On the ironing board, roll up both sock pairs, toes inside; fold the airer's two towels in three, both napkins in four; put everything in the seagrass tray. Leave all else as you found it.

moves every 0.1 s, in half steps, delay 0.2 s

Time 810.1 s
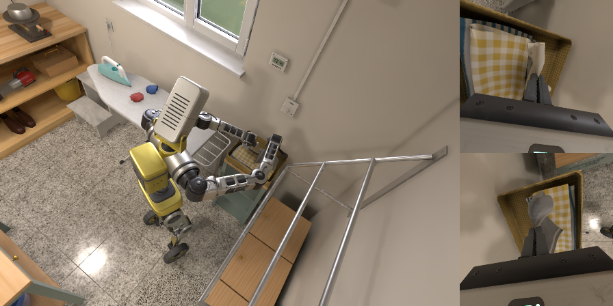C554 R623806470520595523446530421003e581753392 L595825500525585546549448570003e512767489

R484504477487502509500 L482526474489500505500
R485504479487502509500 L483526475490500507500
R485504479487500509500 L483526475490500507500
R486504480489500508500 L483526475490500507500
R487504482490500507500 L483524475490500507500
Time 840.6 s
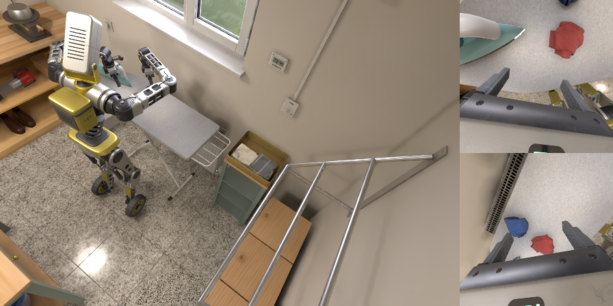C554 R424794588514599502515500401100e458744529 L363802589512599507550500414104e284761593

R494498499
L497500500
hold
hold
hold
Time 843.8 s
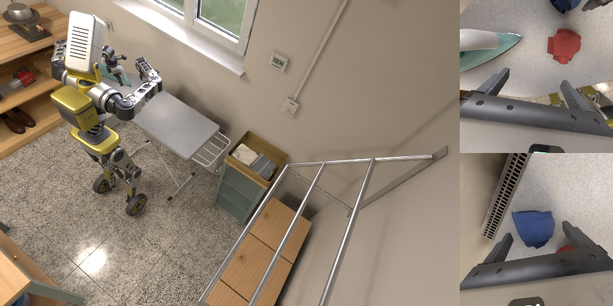C554 R413826607520598503515499401101e435759543 L366802590512599507550500413104e289761598

R506522501
R503512500
hold
hold
hold
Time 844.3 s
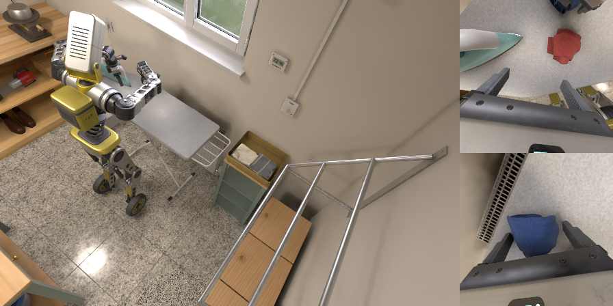C554 R414832608521598503515500401101e434762543 L366802590512599507550500413104e289761598

hold
hold
R500498500
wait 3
R500500500500500500497
R500500500500500500496
hold
R500500500500500500497
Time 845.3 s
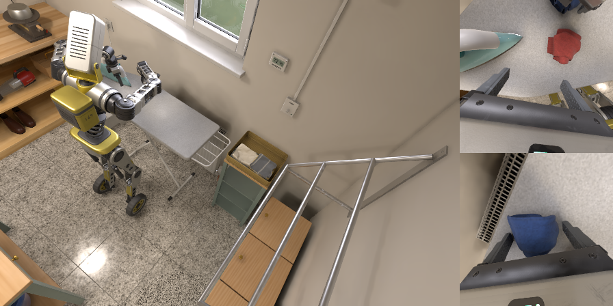C554 R414832608521598503515500401099e434762543 L366802590512599507550500413104e289761598

hold
R500500500500500500497
hold
R500500500500500500497
hold
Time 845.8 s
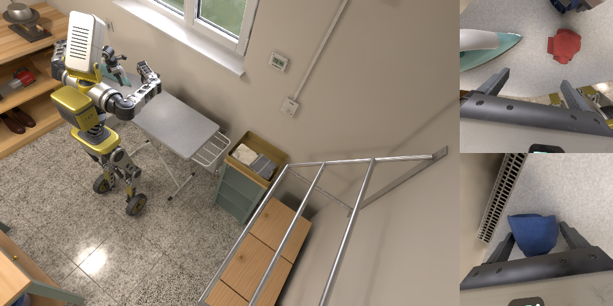C554 R414832608521598503515500401091e434762543 L366802590512599507550500413104e289761598

R500500500500500500497
hold
R500500500500500500497
hold
R500500500500500500497
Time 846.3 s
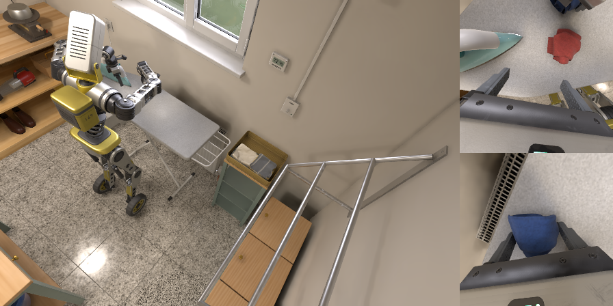C554 R414832608521598503515500401085e434762543 L366802590512599507550500413104e289761598

hold
R500500500500500500497
hold
R500500500500500500497
hold
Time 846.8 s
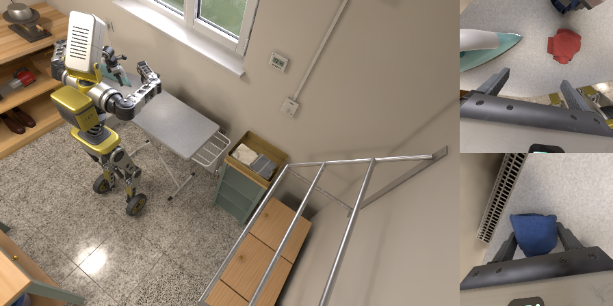C554 R414832608521598503515500401076e434762543 L366802590512599507550500413104e289761598

R500500500500500500497
hold
hold
R500500500500500500497
hold
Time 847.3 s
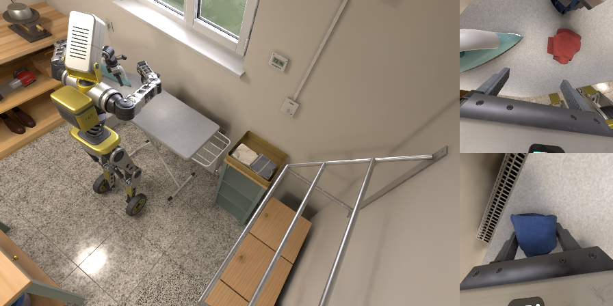C554 R414832608521598503515500401070e434762543 L366802590512599507550500413104e289761598

R500500500500500500497
hold
R500500500500500500497
hold
R500500500500500500497
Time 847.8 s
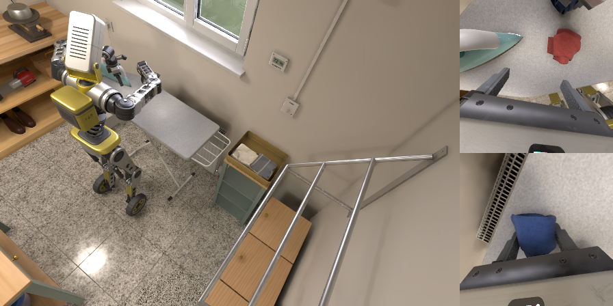C554 R414832608521598503515500401064e434762543 L366802590512599507550500413104e289761598

hold
R500500500500500500497
hold
R500500500500500500497
hold
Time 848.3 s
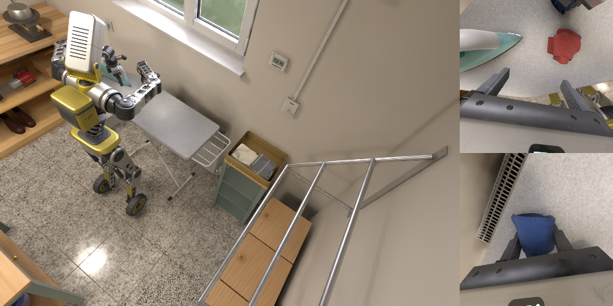C554 R414832608521598503515500401055e434762543 L366802590512599507550500413104e289761598

R500500500500500500497
hold
hold
hold
R500500500500500500497
R500500500500500500496
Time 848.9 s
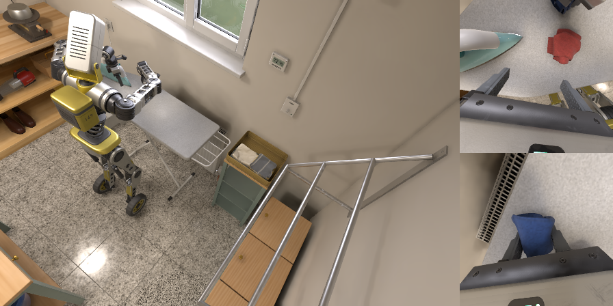C554 R414832608521598503515500401050e434762543 L366802590512599507550500413104e289761598

hold
R500500500500500500497
hold
R500502500500500500497
hold
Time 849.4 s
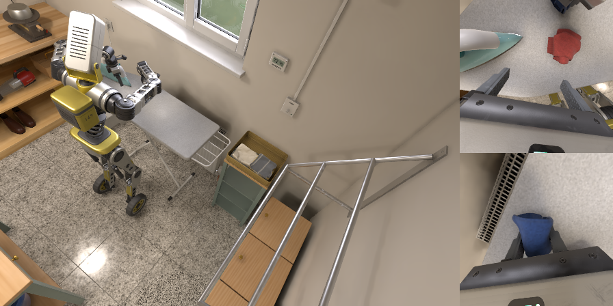C554 R414832608521598503515500401043e434762543 L366802590512599507550500413104e289761598

hold
R499500498500500500497
hold
R500500500500500500497
hold
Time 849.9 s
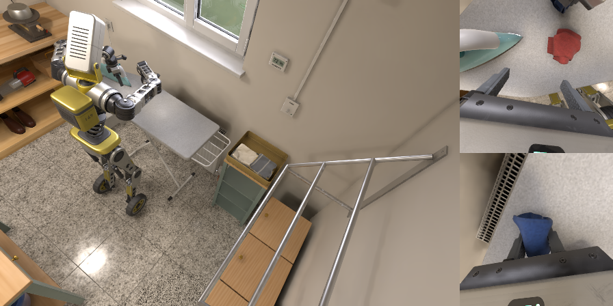C554 R414832608521598503515500401038e434762543 L366802590512599507550500413104e289761598

hold
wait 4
R500500500500500500497
R500500500500500500508
R500500500500500500497
hold
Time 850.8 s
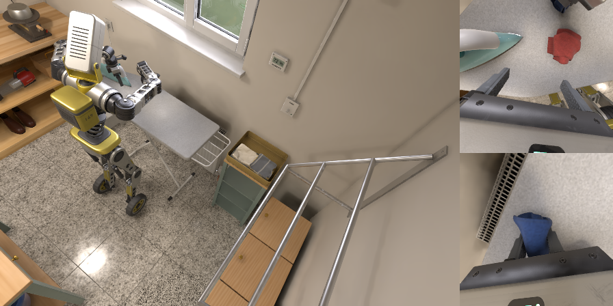C554 R414832608521598503515500401032e434762543 L366802590512599507550500413104e289761598

hold
R500500500500500500497
hold
hold
R500500500500500500497
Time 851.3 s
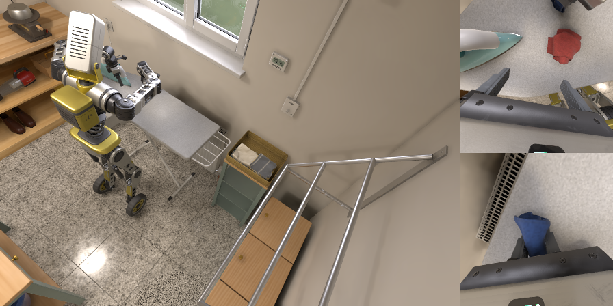C554 R414832608521598503515500401028e434762543 L366802590512599507550500413104e289761598

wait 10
R500494500
R502484499
R502476499500500500497
R502472499500500500496
R500468500500498500500
R502464499500494500500
